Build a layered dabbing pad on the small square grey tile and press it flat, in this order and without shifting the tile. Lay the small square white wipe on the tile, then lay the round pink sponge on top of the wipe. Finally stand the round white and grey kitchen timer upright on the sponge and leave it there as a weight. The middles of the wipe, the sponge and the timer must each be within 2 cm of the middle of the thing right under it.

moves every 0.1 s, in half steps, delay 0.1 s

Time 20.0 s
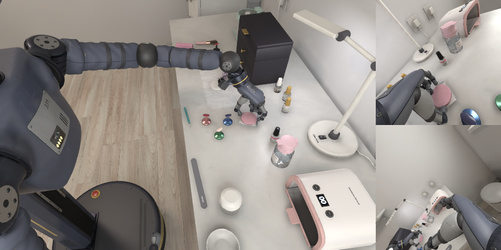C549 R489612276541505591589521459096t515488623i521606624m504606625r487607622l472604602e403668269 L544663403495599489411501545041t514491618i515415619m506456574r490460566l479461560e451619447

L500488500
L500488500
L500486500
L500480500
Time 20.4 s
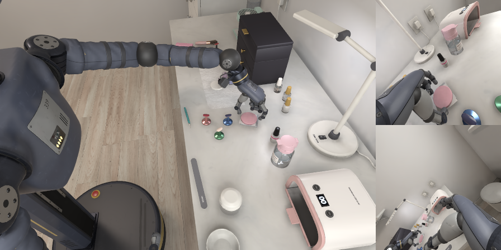C549 R489612276541505591589521459096t515488623i521606624m504606625r487607622l472604602e403668269 L544661403495599489411501545043t515493619i515414619m506456574r490460566l479461560e451618447

L499474498
L495466489
L490460478
L482460458498496501500
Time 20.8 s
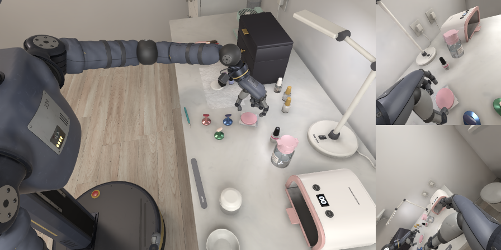C549 R489612276541505591589521459096t515488623i521606624m504606625r487607622l472604602e403668269 L544656402495599489411501545043t515493619i515414619m506456574r490460566l479461560e451616448

L475464437496492502500
L470470421494484501500
L467476416488476499500
L466482419485470501500
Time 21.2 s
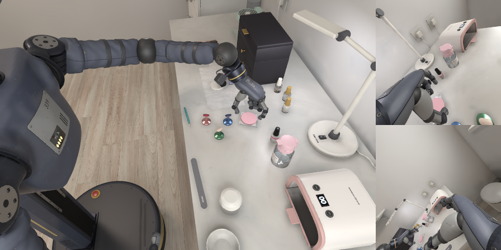C549 R489612276541505591589521459096t515488623i521606624m504606625r487607622l472604602e403668269 L539648390496599486408502539043t515493619i515414619m506456574r490460566l479461560e452616448

L467486425485468501500
L471490430485468501500e503514483
L473492433485468501500
L474494435485468501500
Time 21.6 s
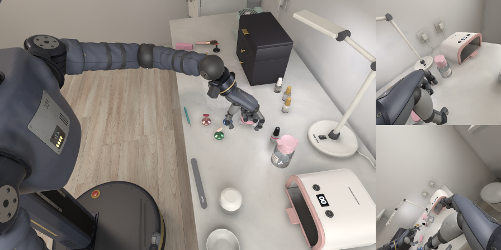C549 R489612276541505591589521459096t515488623i521606624m504606625r487607622l472604602e403668269 L532644373501597475401505516043t515493619i515414619m506456574r490460566l479461560e452619445

L472496436484468499500
L473494438484468499500
L472496436485468501500
L473496433485468501500
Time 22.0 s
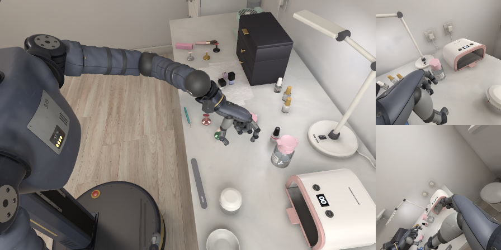C549 R489612276541505591589521459096t515488623i521606624m504606625r487607622l472604602e403667269 L526643359509593465401506492043t515493619i515414619m506456574r490460566l479461560e453625438

L472498431485468501500
L470498428487468500500e513520434
L467500425487470500500e512518428
L470500426488474499500e508516428
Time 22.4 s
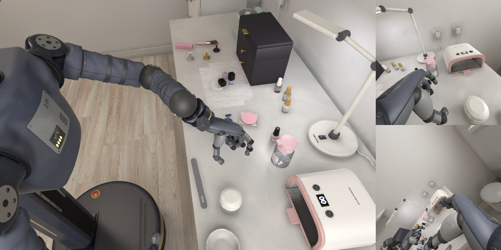C549 R489612276541505591589521459096t515488623i521606624m504606625r487607622l472604602e403668269 L521642344518589458405504468043t515493619i515414619m506456574r490460566l479461560e456630425

L473502433489478501500e505512431
L477504447492484502500
L481504460496490500500
L491502480
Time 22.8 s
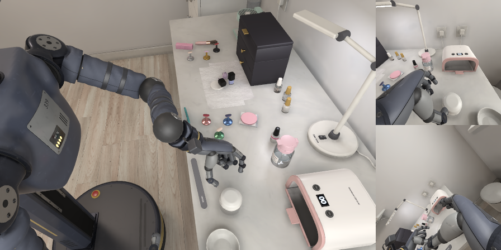C549 R489612276541505591589521459096t515488623i521606624m504606625r487607622l472604602e403668269 L515643329525585454412500452043t515493619i515414619m506456574r490460566l479461560e457633411

L499500494
hold
hold
hold
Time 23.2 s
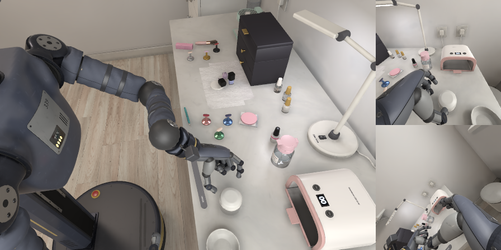C549 R489612276541505591589521459096t515488623i521606624m504606625r487607622l472604602e403668269 L514643327526585454413500450043t515493619i515414619m506456574r490460566l479461560e457633408

Lt501502501i501497502m500500504r500500501
Lt501508504i502491505m499497521r500501514l500501504
Lt499514505i504488505m498476542r498489539l501500525
Lt500515503i505486502m498445544r497459552l497477545
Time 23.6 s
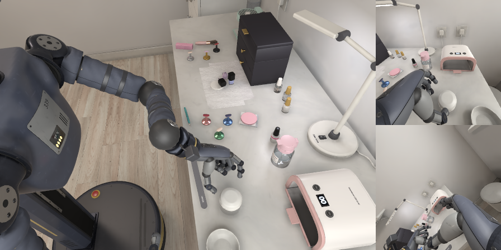C549 R489612276541505591589521459096t515488623i521606624m504606625r487607622l472604602e403668269 L514643327526585454413500451052t516498622i516406623m505456589r490462576l479462563e457633408

Lt501510501m499448527r496433537l492442538
Lt500506499i502495499m500463507r500451515l492439515
Lm500484500r501473500l496464498
Lr501491499l500487495
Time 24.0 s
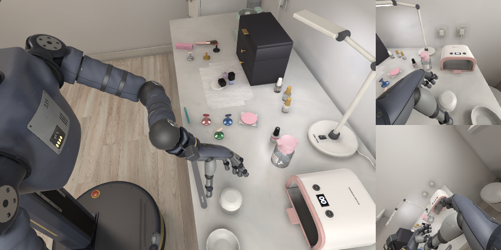C549 R489612276541505591589521459096t515488623i521606624m504606625r487607622l472604602e403668269 L514643327526585454413500451096t516511623i520395624m504401626r487402623l472411608e457633408

hold
Lr500498499
hold
hold
hold
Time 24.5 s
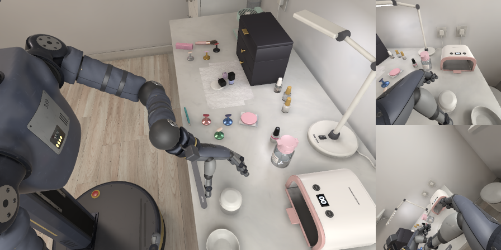C549 R489612276541505591589521459096t515488623i521606624m504606625r487607622l472604602e403668269 L514643327526585454413500451096t515513623i521394624m504394626r488394621l472399603e457633408

hold
hold
hold
hold
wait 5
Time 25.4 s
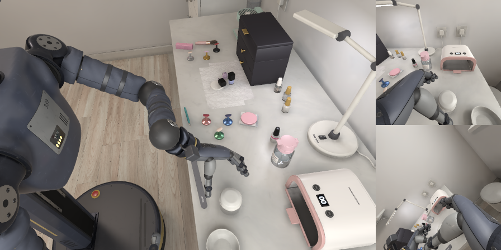C549 R489612276541505591589521459096t515488623i521606624m504606625r487607622l472604602e403668269 L514643327526585454413500451096t515513623i521394624m504394626r488394621l472399603e457633408

L500502500t500497501i500502501r500502500l500500501
L500514496t500490502i500510502m500509500r500510500l500507504
L501528493m500512499r500513500l500506503
L504538489m500511499r500505500l500506503
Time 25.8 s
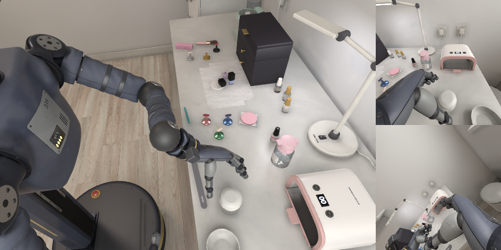C549 R489612276541505591589521459096t515488623i521606624m504606625r487607622l472604602e403668269 L514645326526585454413500451091t515506624i521401626m504399626r488400621l472402606e457634407

L507544486501500502500t500496500i500503500m500505500r500504500l500502501
L508546485i500503500
L507544486t500497500i500503500e494510492
L506538488i501500500m500502500e495508494
